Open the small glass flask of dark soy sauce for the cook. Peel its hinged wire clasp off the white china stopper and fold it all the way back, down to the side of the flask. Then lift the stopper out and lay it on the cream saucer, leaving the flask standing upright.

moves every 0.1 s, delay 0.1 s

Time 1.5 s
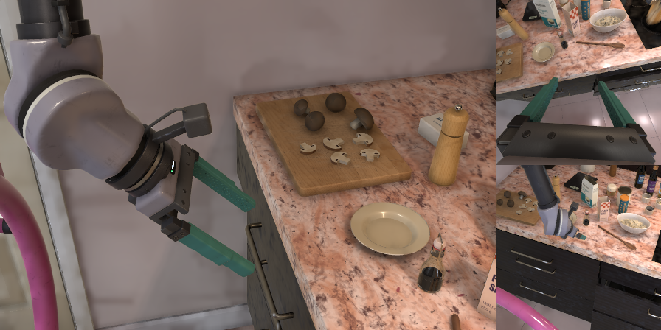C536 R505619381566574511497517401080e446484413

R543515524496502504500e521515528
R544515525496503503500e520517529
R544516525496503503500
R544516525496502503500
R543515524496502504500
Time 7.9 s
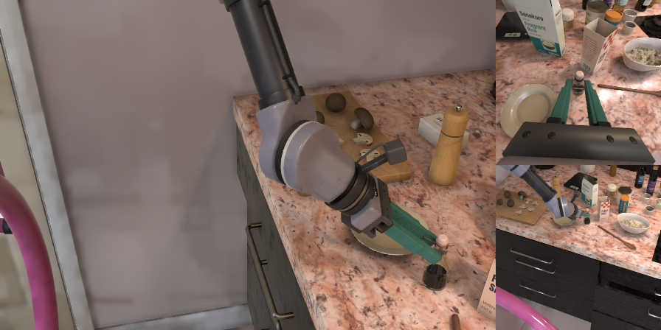C536 R566649405578562494490502400025e476537461

hold
hold
R499497499
hold
hold
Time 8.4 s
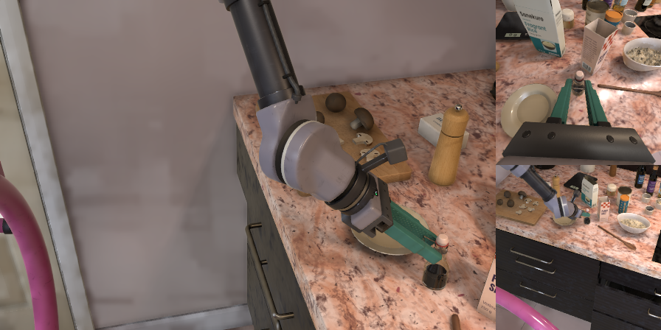C536 R566648405578562494490502400025e476537461

hold
R500500500500500499509
R500501500
R500502499
R499503499
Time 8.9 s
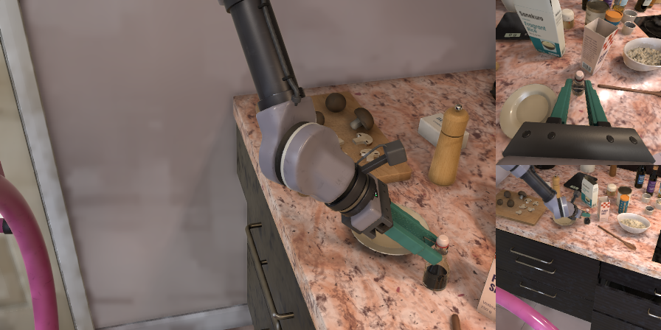C536 R567649405579561494490502400025e476538461

R498504499500500501500
R497504500
R496505500499500502500
R496508500499500503509
R498509499500500503500
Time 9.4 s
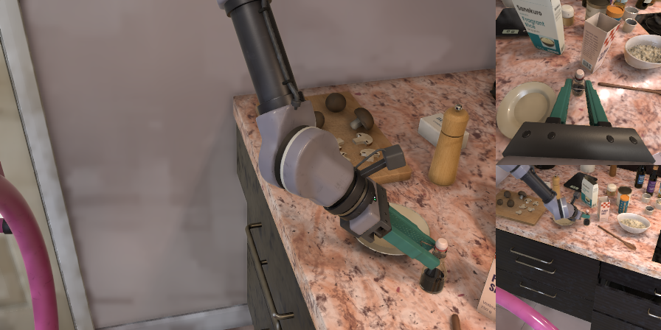C536 R566652405577563493490501400026e476539461

R499508499500500503500
R500506500
R500505499500500502500
R500503499500500502500
R500501499
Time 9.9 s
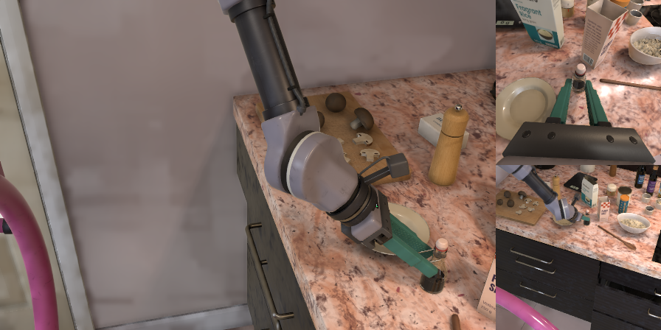C536 R566655405575566493490501400026e477540459

hold
hold
R499500500500500500516
hold
hold
